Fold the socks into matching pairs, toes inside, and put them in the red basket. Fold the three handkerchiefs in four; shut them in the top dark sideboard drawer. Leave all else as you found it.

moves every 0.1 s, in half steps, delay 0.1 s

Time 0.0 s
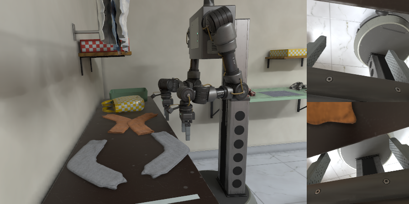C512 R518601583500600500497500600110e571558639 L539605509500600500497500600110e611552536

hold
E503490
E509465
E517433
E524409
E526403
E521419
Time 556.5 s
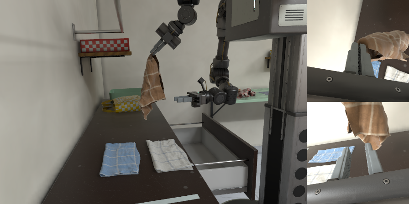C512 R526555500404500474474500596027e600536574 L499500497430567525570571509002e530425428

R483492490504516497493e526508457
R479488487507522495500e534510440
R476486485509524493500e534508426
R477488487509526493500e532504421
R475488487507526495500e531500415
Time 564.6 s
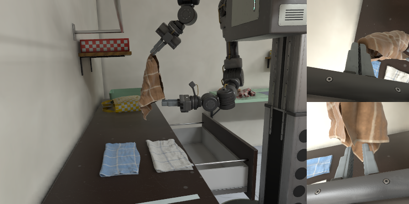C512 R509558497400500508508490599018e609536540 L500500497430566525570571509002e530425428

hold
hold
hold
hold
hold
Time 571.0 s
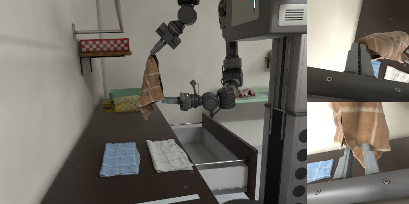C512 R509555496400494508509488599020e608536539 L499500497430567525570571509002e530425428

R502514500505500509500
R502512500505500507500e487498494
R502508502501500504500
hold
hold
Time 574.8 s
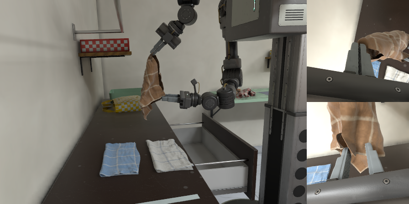C512 R509551499401489508509486599028e608536542 L500500497430566525570571509002e530425428

hold
hold
hold
hold
hold
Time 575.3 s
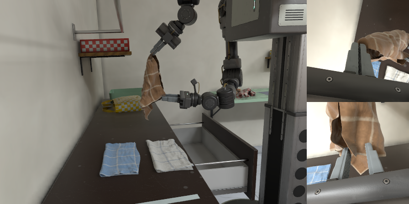C512 R509551499401489508509486599028e608536542 L499500497430566525570571509002e530425428

hold
hold
hold
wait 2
R500500498500500500493
R499498496
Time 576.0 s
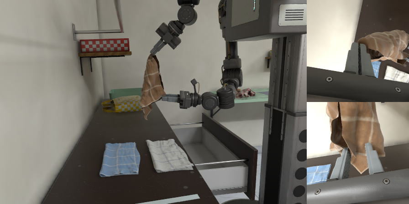C512 R509551499401489508509486599028e608536542 L500500497430566525570571509002e530425428

R499498494
R499498494500500500493
R499500496500500500493
R498500498500500500493
R500500498500500500495
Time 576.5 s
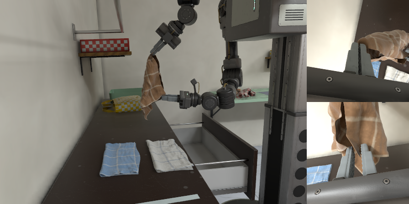C512 R509551498401489508509486599010e608536541 L499500497430566525570571509002e530425428

R500498500500500500497
R502498500500500500497
hold
R500500500500500500497
hold
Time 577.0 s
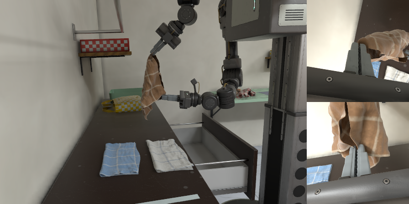C512 R509551498401489508509486599002e608536541 L499500497430566525570571509002e530425428

hold
R500500500500500500504
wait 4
R501500508506496499500 L502502498
R502498516512494498500 L504504497
R501496526519488494500 L509508493502502500500
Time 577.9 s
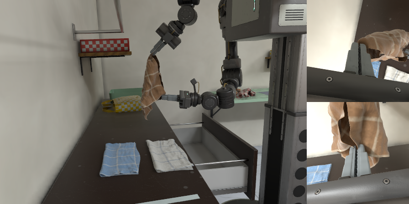C512 R509551498401490506508483598002e608536542 L500500497430566525570571509002e530425428

R502494534523486493500 L511510493
R501494538527484491500 L513514490502502500500
R503494537527484493500 L513514490502502498500
R503492537527482493500 L513514490502502498500
R503490537529482492500 L513514490502502498500
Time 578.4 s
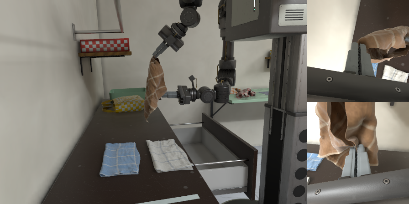C512 R510549508400497491492461592002e607537567 L503503494431566528571570509002e529428425

R504488535529484492500 L513516492502502500500
R506488535527484491500 L515516492502502500500
R506488535527484493500 L515516490502502498500
R504488535527482493500 L515516490504502499500
R504486533527484491500 L517518490
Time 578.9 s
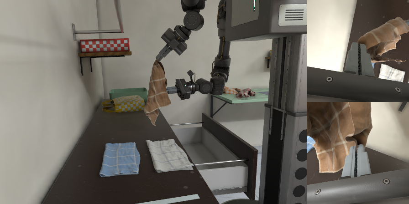C512 R511546516403508477477441578002e604532587 L506507492432566530571569509002e529432422

R504484535527484491500 L517520490502502498500
R506482533527484491500e475464573 L517520490502504498500
R506480535527484493500 L519520490
R506478533527484491500 L519522490504502499500
R506478533527484491500 L519522490504502499500
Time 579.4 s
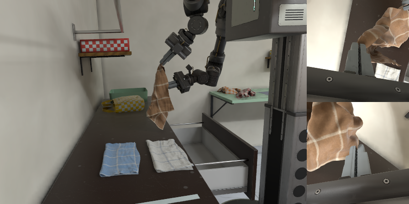C512 R512542525408522468463427558002e598523605 L511512490433566533572568510002e528437418

R506476533527482491500 L519522490
R506476531527482493500 L521522491502504498500
R508474531527484491500 L521522493
R508476529527484491500 L523522495502502498500
R509476525527484491500 L523522495502502500500
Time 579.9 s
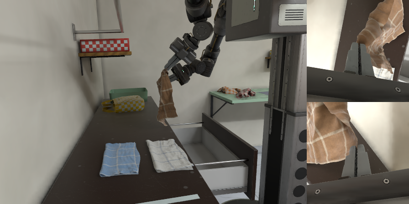C512 R514537532414535462451420536002e594514618 L515517488434566536573567509002e529443415

R511476524527482491500 L525522497502502500500e499520504
R513476524527484491500 L525522497e498518512
R513474524527484491500 L527520497e497516520
R513474522527484491500 L529520498502500500500e499516526
R514472520527482493500 L529520498e498512534
